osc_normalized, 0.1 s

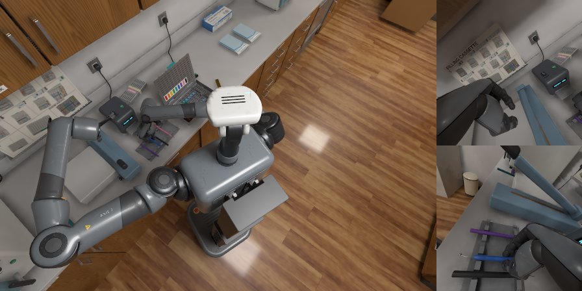R 508 172 24, -17 -21 -96, -3 98 -21, 0, tips 16 35 123, 24 55 125, 6 44 68, -13 40 61. L 458 368 313, 0 0 -100, -90 -43 0, 5, tips 16 -31 123, 25 -61 125, 6 -44 75, -13 -40 67. Base. Camera -150 187 1121, 36 -26 -90, -52 -85 4

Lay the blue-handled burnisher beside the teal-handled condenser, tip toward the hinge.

[0.025, -0.011, 0.068, -0.016, -0.002, -0.063, 1.00, 0.000, 0.000, 0.000, 0.000, 0.000, 0.000, 0.000, 0.000, 0.000, 0.000, 0.000, 0.000, 0.000, 0.000, 0.000, 0.000, 0.000, 0.000, 0.91, 0.000, 0.000, 0.000, 0.000, 0.000, 0.000, 0.000, 0.000, 0.000, 0.000, 0.000, 0.000, 0.000, 0.000, 0.000]
